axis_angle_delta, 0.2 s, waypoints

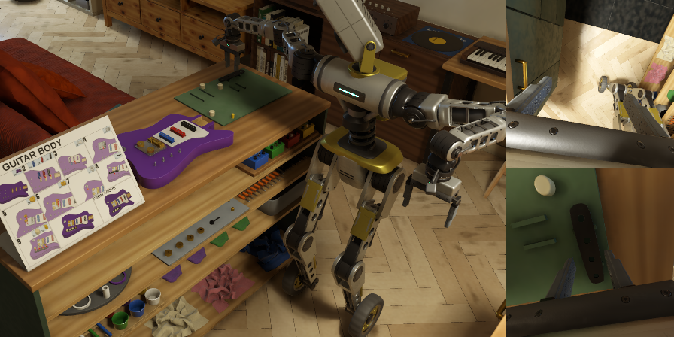R -148 -743 63, 0 1 -100, -5 -100 -1, 45. L 379 431 236, 0 0 -100, 0 -100 0, 110. Base. Camera 1570 802 1189, -63 -51 -59, -65 76 4

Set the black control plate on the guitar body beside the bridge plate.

right position: 0.0 0.0 -3.4; rotation: -0.13 0.11 -0.98 0.8
left position: 0.0 0.1 0.0
base: 0.0 0.0 0.0
